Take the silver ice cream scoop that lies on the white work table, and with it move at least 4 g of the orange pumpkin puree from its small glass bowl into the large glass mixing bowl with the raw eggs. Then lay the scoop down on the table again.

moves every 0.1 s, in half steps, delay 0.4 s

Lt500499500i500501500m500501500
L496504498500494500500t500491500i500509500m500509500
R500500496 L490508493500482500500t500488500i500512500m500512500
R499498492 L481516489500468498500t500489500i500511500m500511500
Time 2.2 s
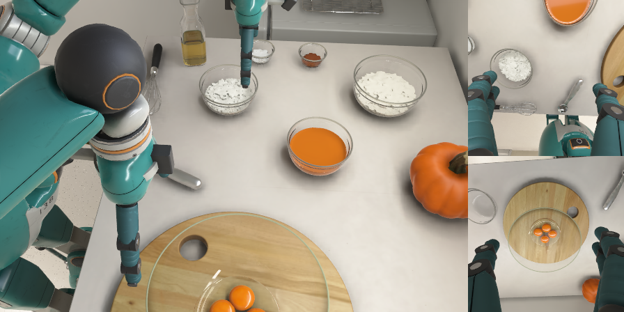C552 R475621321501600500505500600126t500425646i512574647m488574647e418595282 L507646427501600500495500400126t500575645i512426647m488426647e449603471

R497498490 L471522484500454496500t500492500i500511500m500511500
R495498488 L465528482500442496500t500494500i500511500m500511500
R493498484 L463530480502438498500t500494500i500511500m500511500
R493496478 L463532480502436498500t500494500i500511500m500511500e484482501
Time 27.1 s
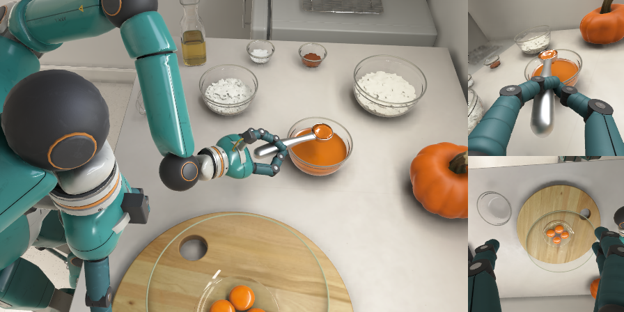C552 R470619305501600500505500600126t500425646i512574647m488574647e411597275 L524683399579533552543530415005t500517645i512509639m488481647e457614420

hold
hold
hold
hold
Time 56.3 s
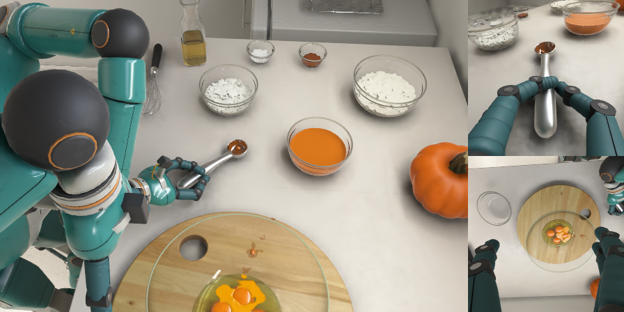C552 R470619305501600500505500600126t500425646i512574647m488574647e411597275 L482703395568541561561513422022t500525646i512499641m488474647e454622407

Li500493500
hold
Li500498500
hold
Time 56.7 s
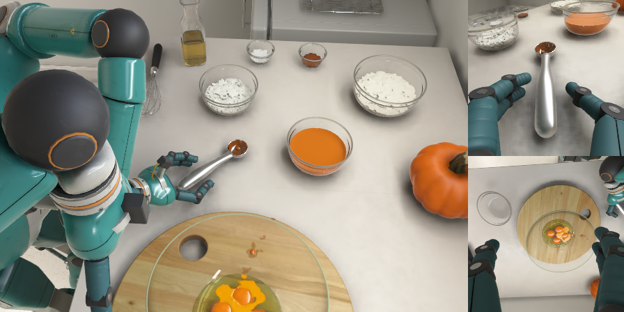C552 R470619305501600500505500600126t500425646i512574647m488574647e411597275 L482703395568541561561513422054t500537646i512467646m488464647e454622407

L500498500
hold
L500498500
L500496500
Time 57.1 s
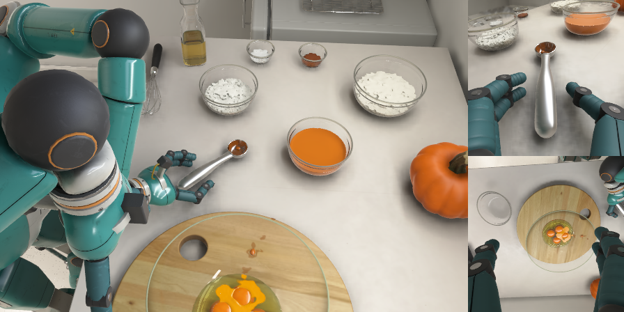C552 R470619305501600500505500600126t500425646i512574647m488574647e411597275 L482703395568541561561513422055t500537646i512465646m488464647e454622407

L500482500
L500464500
L502444500
L506428500t500501500i500499500m500499500
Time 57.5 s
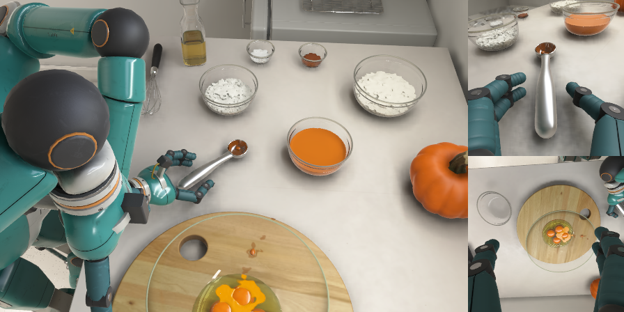C552 R470619305501600500505500600126t500425646i512574647m488574647e411597275 L482702395568541561561513422055t500537646i512465646m488464647e454621407

L514422499t500509500i500490500m500491500
L520422499t500517500i500482500m500483500
L520434499t500524500i500476500m500476500
L516454501t500527500i500474500m500478500
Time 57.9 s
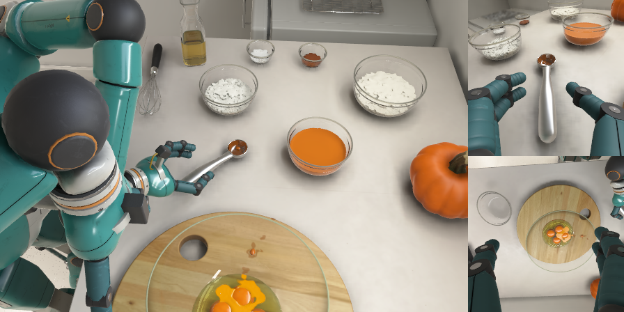C552 R470619305501600500505500600126t500425646i512574647m488574647e411597275 L483688395568541561561513422056t500537646i512464646m488464647e452613411

L510474499500500500500i500481501m500481500
Lt500511500i500488500m500487499
Lt500506500i500494499m500491499
Lt500504499
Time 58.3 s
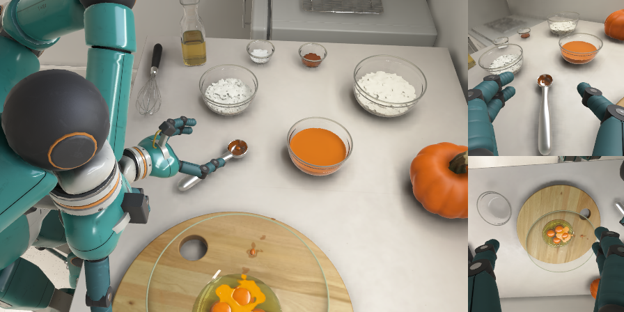C552 R470619305501600500505500600126t500425646i512574647m488574647e411597275 L486676395568541561561513422113t500566646i512436647m488438648e449605417

hold
Li500499500
hold
hold
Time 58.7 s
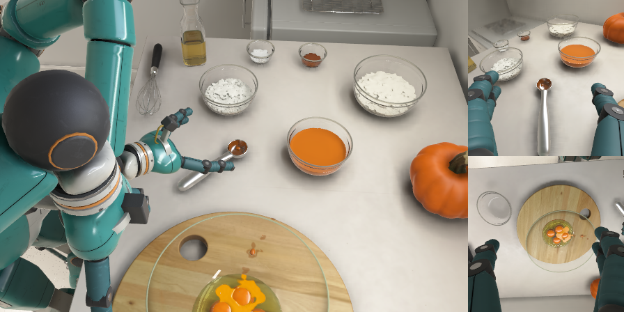C552 R470619305501600500505500600126t500425646i512574647m488574647e411597275 L487675395568541561561513422126t500574646i512427647m488426647e449604418

hold
hold
hold
hold
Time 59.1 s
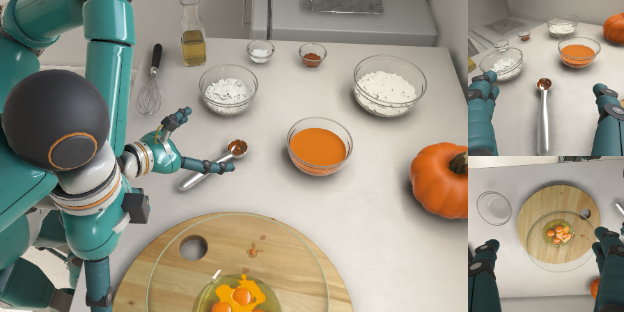C552 R470619305501600500505500600126t500425646i512574647m488574647e411597275 L487675395568541561561513422126t500575645i512426647m488426647e449604417

hold
hold
hold
hold
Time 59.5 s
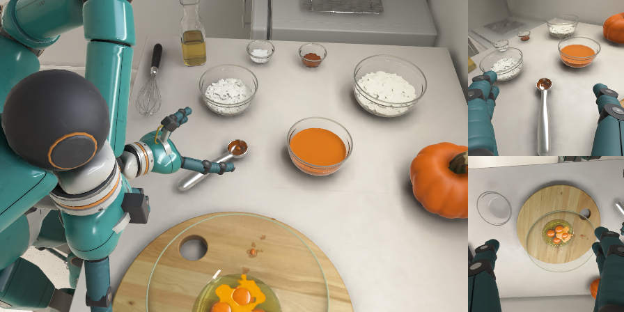C552 R470619305501600500505500600126t500425646i512574647m488574647e411597275 L487675395568541561561513422126t500575645i512426647m488426647e449604417

hold
hold
hold
hold
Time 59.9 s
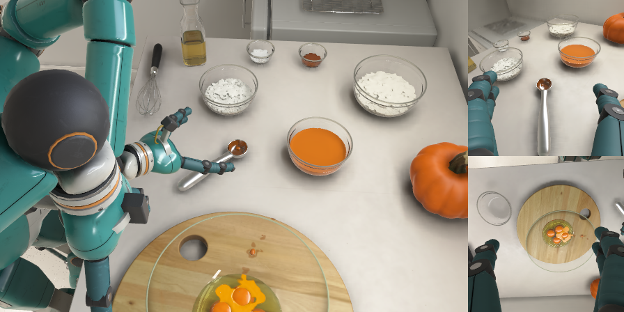C552 R470619305501600500505500600126t500425646i512574647m488574647e411597275 L487675395568541561561513422126t500575645i512426647m488426647e449604417

hold
hold
hold
hold
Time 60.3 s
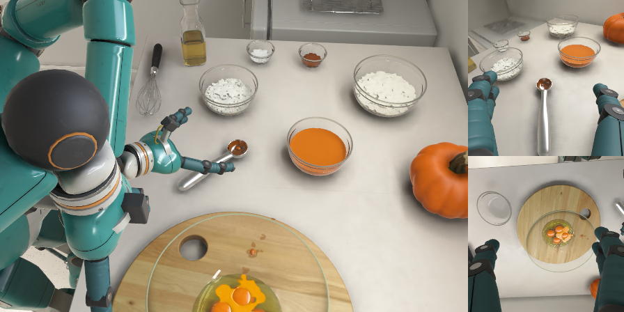C552 R470619305501600500505500600126t500425646i512574647m488574647e411597275 L487675395568541561561513422126t500575645i512426647m488426647e449604417

hold
hold
hold
hold
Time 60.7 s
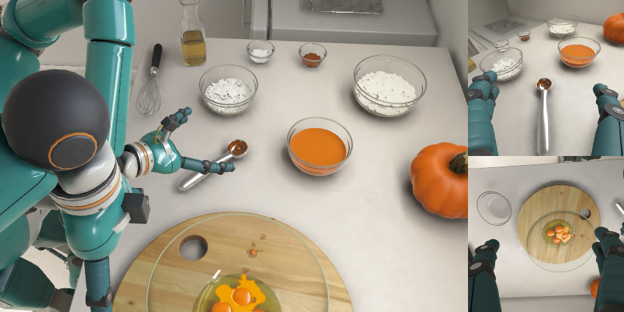C552 R470619305501600500505500600126t500425646i512574647m488574647e411597275 L487675395568541561561513422126t500575645i512426647m488426647e449604417

done
